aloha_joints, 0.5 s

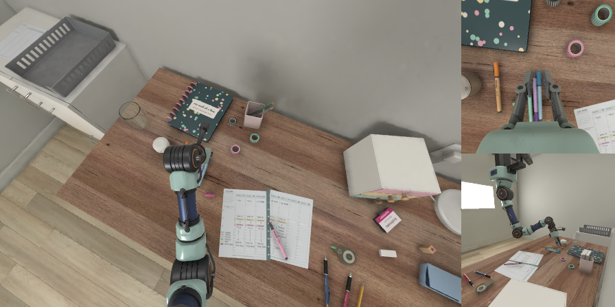R joints -31 12 108 -10 -94 19, 441 218 827, 46 7 -88, 16 -99 0, 20. Torso joints 289. Base. Camera 250 25 1465, 33 16 -93, 44 -90 0
[-0.543, 0.208, 1.892, -0.177, -1.645, 0.333, 0.21, 0.289, 0.000, 0.000, 0.000]

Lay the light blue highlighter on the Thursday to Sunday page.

[-0.533, 0.190, 1.819, -0.173, -1.545, 0.342, 0.21, 0.289, 0.000, 0.000, 0.000]
